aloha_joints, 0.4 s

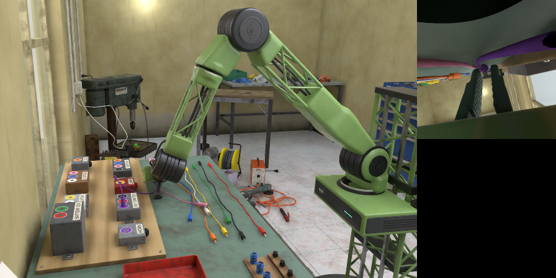R joints -9 45 111 -79 62 -27, 839 -84 861, 17 -85 -50, 98 20 0, 16. Torso joints 550. Base. Camera 882 1216 1374, -18 -95 -27, -98 18 2
[-0.164, 0.788, 1.944, -1.379, 1.085, -0.465, 0.16, 0.550, 0.000, 0.000, 0.000]

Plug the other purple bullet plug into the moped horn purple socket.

[-0.164, 0.789, 1.944, -1.380, 1.086, -0.464, 0.00, 0.550, 0.000, 0.000, 0.000]
